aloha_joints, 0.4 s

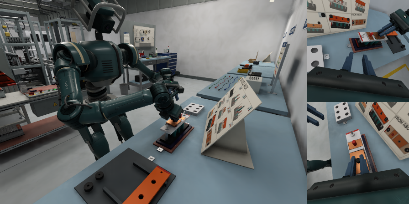R joints 55 33 -51 86 -95 75 -36, 535 -82 104, 10 63 -77, 97 -24 -7, 12. L joints 22 48 -30 126 54 -57 -163, 460 126 123, 55 -59 -60, -61 -77 19, 28. Torso joints 424. Base. Camera 714 -645 428, -42 82 -38, 89 46 1
[0.390, 0.840, -0.530, 2.203, 0.950, -0.995, -2.846, 0.25, 0.959, 0.576, -0.882, 1.509, -1.652, 1.301, -0.626, 0.11, 0.424, 0.000, 0.000, 0.000]

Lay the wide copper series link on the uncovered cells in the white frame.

[0.390, 0.840, -0.530, 2.203, 0.950, -0.995, -2.846, 0.25, 0.961, 0.564, -0.886, 1.491, -1.657, 1.295, -0.636, 0.00, 0.424, 0.000, 0.000, 0.000]
